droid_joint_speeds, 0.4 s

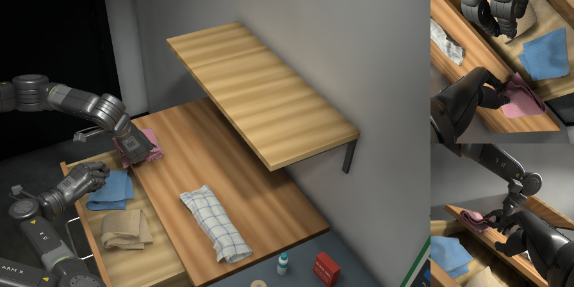R joints 74 33 -104 131 -31 -81 95, 455 5 842, 69 28 -67, 62 25 75, 22, tips 15 28 124, 23 65 125, 6 66 125, -10 40 66, -21 39 60. L joints 81 16 -70 84 -131 96 144, 587 91 825, 34 66 -67, -18 74 65, 3, tips 15 -30 127, 24 -49 125, 8 -49 126, -10 -43 56, -22 -42 51. Torso joints 190. Base. Camera 348 -911 1771, 32 66 -68, 89 -45 -1

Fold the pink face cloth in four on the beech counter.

[0.00, 0.00, 0.00, 0.00, 0.00, 0.00, 0.00, 0.77, 0.000, 0.000, 0.000, 0.000, 0.000, 0.000, 0.000, 0.000, 0.000, 0.000, 0.000, 0.000, 0.000, 0.000, 0.000, 0.00, -0.01, -0.01, -0.02, -0.01, 0.00, 0.00, 1.00, 0.001, 0.003, 0.002, 0.000, 0.000, 0.000, 0.000, -0.003, 0.002, 0.000, 0.000, 0.000, 0.000, 0.000, 0.000, 0.000, 0.000, 0.000, 0.000]
